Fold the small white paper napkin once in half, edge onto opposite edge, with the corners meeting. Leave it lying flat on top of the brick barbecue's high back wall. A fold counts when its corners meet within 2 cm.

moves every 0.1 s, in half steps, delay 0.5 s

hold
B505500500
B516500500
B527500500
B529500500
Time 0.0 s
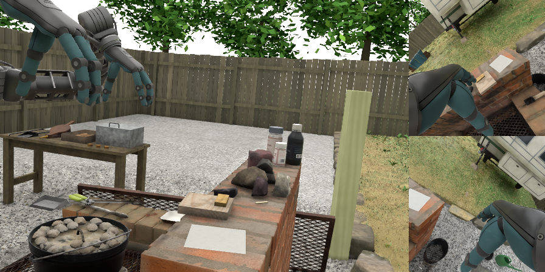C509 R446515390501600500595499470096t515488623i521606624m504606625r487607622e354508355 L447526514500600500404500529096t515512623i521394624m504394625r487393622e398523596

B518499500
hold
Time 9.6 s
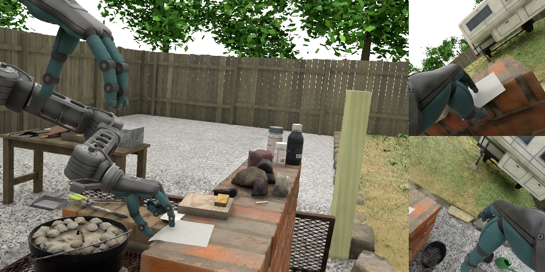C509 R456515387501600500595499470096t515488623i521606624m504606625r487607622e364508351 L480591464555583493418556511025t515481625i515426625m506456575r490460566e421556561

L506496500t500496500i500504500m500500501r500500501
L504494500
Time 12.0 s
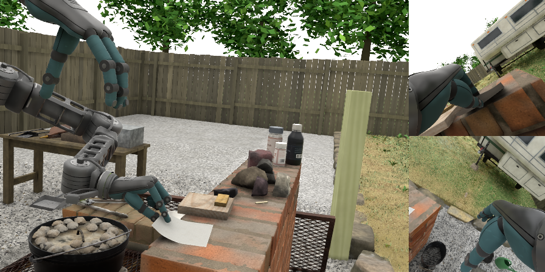C509 R456515387501600500595499470096t515488623i521606624m504606625r487607622e364508351 L482585463565575491426566511000t514460626i517447626m506457574r490460566e422554561

L506498498r500500499
hold
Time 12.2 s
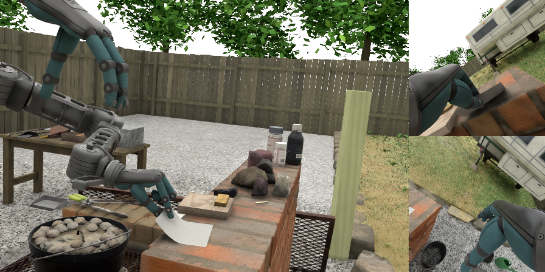C509 R456515387501600500595499470096t515488623i521606624m504606625r487607622e364508351 L484582463556582492419557513000t514461626i517447626m506456573r490460565e424551561

hold
hold
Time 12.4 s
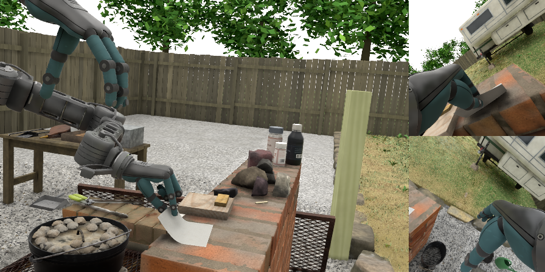C509 R456515387501600500595499470096t515488623i521606624m504606625r487607622e364508351 L487581463547588493413548513000t514461625i517448626m506456571r490460563e425549559

hold
L506498500502500508500
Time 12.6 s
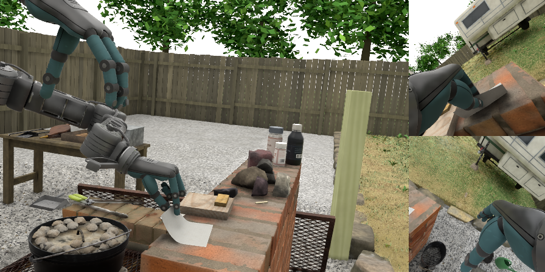C509 R456515387501600500595499470096t515488623i521606624m504606625r487607622e364508351 L487581462544590493411544513000t514461625i517448626m506456571r490460563e425549559

L516494498504500516500
L526490496504500526500e514474480
L532492494506500534500
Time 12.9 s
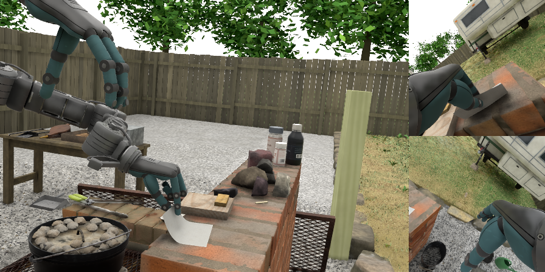C509 R456515387501600500595499470096t515488623i521606624m504606625r487607622e364508351 L488580462543590493411544513000t514461625i517448626m506456570r490460562e425549559

L536494494506500538500
L536500494506500540500
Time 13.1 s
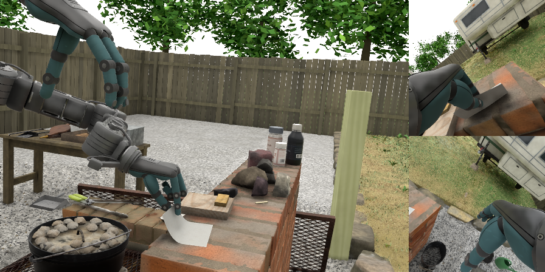C509 R456515387501600500595499470096t515488623i521606624m504606625r487607622e364508351 L488581462541591494410542513000t514461625i517448626m506456570r490460562e425548558

L536504494506500540500
L536506492506500538500
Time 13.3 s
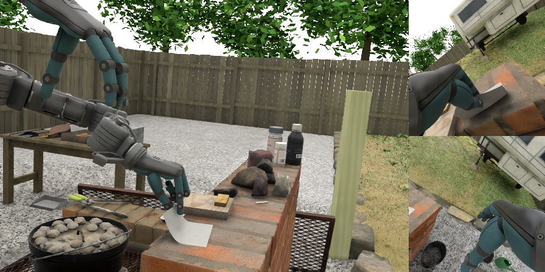C509 R456515387501600500595499470096t515488623i521606624m504606625r487607622e364508351 L490580462533594495407533514000t514461625i517448626m506456570r490460562e427546556

L534510492506500538500
L534514494506498538500
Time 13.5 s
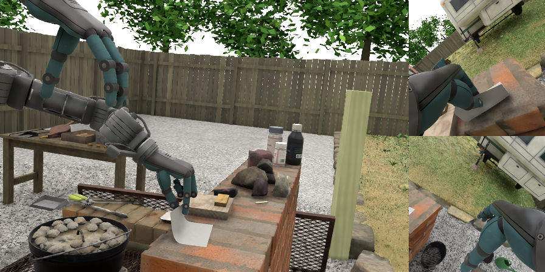C509 R456515387501600500595499470096t515488623i521606624m504606625r487607622e364508351 L493579462523597497404523514000t514461625i517448626m506456570r490460562e428544555

L532520494504498534500
L528524496504500530500
